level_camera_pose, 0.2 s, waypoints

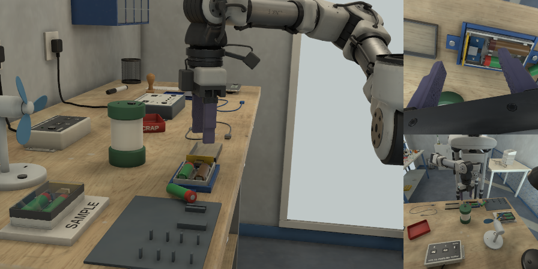R 8 212 836, 0 100 0, 26 0 -97, 67. Camera 291, 1 25 97, 100 -3 0
R502553459500600500526500403067

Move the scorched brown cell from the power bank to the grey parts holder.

R501554449500600500494500400067
